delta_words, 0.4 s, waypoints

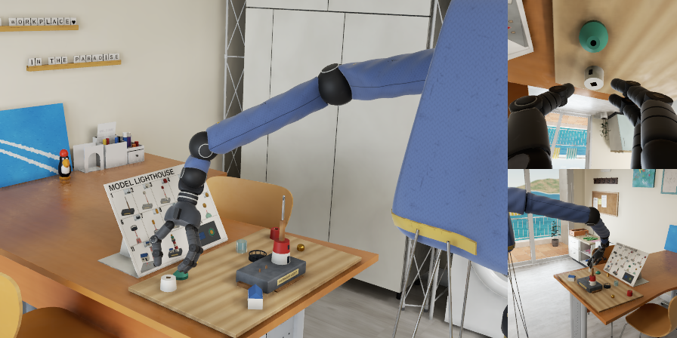R -210 747 1683, -19 87 -46, 92 0 -39, 62, tips 0 -43 177, 15 41 178, -15 41 178. Base. Camera 834, 1 26 96, 100 -4 0

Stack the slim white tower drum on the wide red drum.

R left 5 down 35 near 15 close 17t500512498i500491499m500491499 B500500500
